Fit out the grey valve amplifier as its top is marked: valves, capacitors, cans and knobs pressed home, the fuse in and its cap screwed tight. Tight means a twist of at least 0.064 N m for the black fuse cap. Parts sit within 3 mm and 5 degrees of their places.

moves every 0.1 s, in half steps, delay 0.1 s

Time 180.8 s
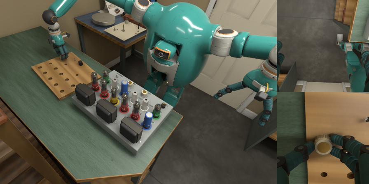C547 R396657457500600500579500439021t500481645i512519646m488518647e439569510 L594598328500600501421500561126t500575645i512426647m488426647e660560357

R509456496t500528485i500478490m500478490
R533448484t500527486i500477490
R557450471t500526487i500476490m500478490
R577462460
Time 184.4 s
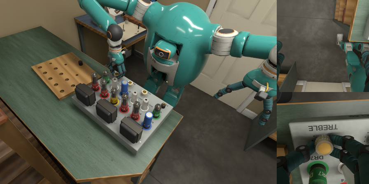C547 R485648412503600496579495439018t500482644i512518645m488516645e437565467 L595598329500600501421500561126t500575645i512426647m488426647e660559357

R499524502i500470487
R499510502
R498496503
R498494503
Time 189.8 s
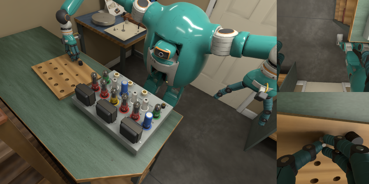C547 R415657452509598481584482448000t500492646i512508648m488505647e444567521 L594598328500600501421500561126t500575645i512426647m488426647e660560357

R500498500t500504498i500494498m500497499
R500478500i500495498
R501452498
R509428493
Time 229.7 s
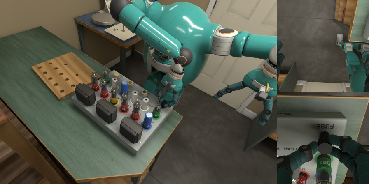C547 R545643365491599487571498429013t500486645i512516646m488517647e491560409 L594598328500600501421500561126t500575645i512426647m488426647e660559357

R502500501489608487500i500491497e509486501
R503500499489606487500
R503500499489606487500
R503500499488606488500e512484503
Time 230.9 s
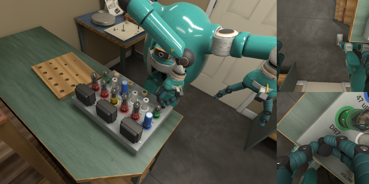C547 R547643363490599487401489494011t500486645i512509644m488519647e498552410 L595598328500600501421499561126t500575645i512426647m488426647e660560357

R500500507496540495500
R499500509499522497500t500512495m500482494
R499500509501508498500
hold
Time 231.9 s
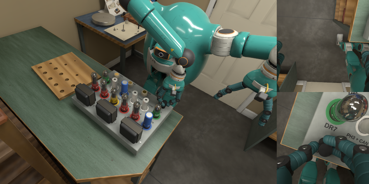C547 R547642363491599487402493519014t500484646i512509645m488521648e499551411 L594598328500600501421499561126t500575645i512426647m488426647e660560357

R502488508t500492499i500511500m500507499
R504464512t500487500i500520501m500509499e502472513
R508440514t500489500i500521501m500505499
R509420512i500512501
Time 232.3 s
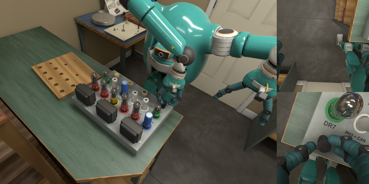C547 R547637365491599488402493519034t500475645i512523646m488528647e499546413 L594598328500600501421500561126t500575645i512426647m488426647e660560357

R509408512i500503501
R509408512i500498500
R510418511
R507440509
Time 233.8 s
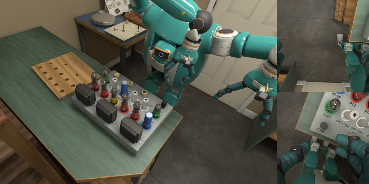C547 R550610368491599488402493518041t500470645i512529646m488529647e498536420 L594598328500600501421500561126t500575645i512426647m488426647e660560357

done
